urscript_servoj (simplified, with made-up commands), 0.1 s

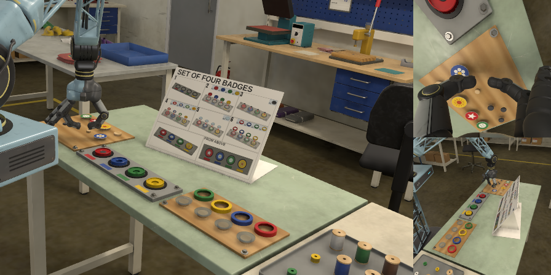R joints -8 55 25 93 -32 40 -78, 710 307 39, -1 0 -100, -60 80 0, 22, tips 0 -24 158, 30 120 161, 0 21 160, -30 125 157. Torso joints 606. Camera -482 -787 615, 83 43 -34, 49 -87 9
servoj([-0.1392, 0.9535, 0.4370, 1.6200, -0.5599, 0.7052, -1.3686])
rq_move(219)
set_thumb([0.000, -0.024, 0.158])
set_index([0.030, 0.120, 0.161])
set_middle([0.000, 0.021, 0.160])
set_ring([-0.030, 0.125, 0.157])
set_torso([0.606])

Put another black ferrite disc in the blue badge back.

servoj([-0.1924, 1.0146, 0.4457, 1.4777, -0.5476, 0.7763, -1.3704])
rq_move(218)
set_thumb([0.000, -0.023, 0.158])
set_index([0.030, 0.124, 0.158])
set_ring([-0.030, 0.126, 0.156])
